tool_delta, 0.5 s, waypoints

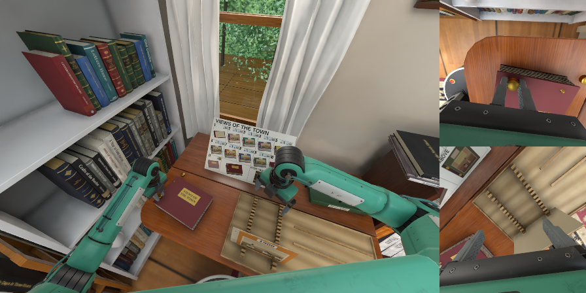R 193 552 285, 0 100 1, 62 1 -78, 110. L -267 708 375, 0 100 -1, 49 1 87, 21. Base. Head -6 45. Camera 775, 1 71 70, 100 -2 0

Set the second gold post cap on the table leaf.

R500500500500499500500 L499500493500500499479 B501500500 E500501
